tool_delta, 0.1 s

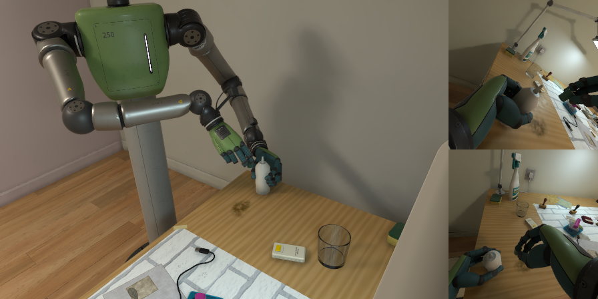R 35 486 840, 38 91 16, 38 0 -92, 0, tips 15 43 123, 25 65 126, 6 50 123, -10 43 56, -22 42 51. L 91 573 877, -42 26 -87, -90 0 43, 32, tips 14 -18 124, 21 -64 125, 5 -67 125, -12 -71 121, -27 -70 109. Camera 1387, -3 47 88, 100 6 0

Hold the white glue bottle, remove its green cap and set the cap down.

R457512516500500500500t499507498i499494498m500499500r500500500l500500500 L500500500500500500487t501499500i500499500m500499500r500499500l500499500
